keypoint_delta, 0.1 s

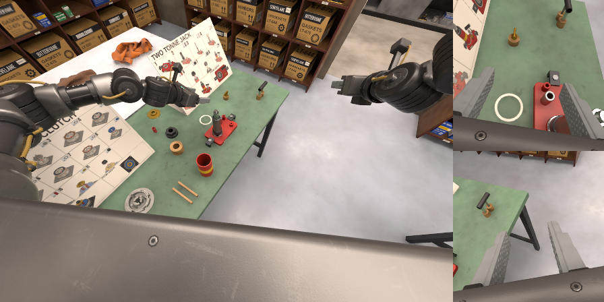R 359 346 438, 5 59 80, 100 0 -6, 44. L -109 487 552, 53 60 61, 76 0 -65, 75. Base. Camera 670, 0 86 51, 100 0 0

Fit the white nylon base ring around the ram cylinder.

R500500500 L492550508504499500496499504 B500500500
